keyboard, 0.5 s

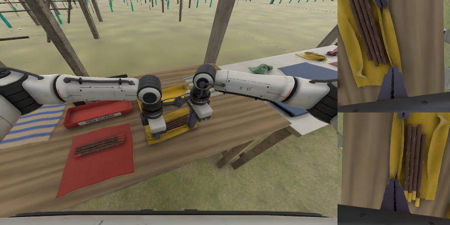R 107 446 311, -1 100 2, -33 -2 94, 2. L -52 445 252, 0 100 3, 34 3 -94, 3. Base. Head 0 49. Camera 471, 0 75 66, 100 0 0

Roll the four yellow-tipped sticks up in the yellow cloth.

R> d7 r7 s17 i4 j2 x2 L> d7 r8 s17 i4 j2 x3
